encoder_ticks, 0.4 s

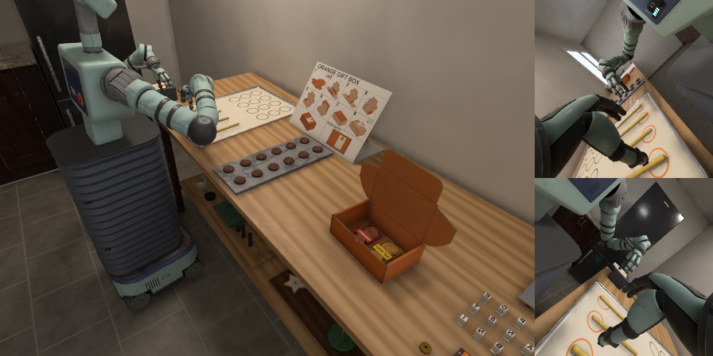R joints 31 70 -29 138 115 -53 -15, 316 -106 142, 3 37 -93, 8 93 37, 72, tips 13 -3 105, 17 81 106, 3 81 105. L joints 21 46 -10 138 115 -85 -1, 315 106 143, 4 -37 -93, -8 92 -38, 66, tips 13 0 105, 18 -79 105, 3 -78 105. Torso joints 260. Base. Camera -267 -1363 757, 50 61 -61, 77 -63 0
2406,2847,1719,3616,3353,1447,1875,72,13,-3,105,17,81,106,3,81,105,2286,2569,1936,3614,3354,1079,2034,66,13,0,105,18,-79,105,3,-78,105,260,0,0,2048

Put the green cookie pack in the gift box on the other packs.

2407,2847,1719,3616,3353,1447,1876,71,13,-3,105,17,81,105,3,81,106,2316,2623,1961,3502,3453,1033,1935,71,13,2,105,18,-81,105,3,-81,105,260,0,0,2048
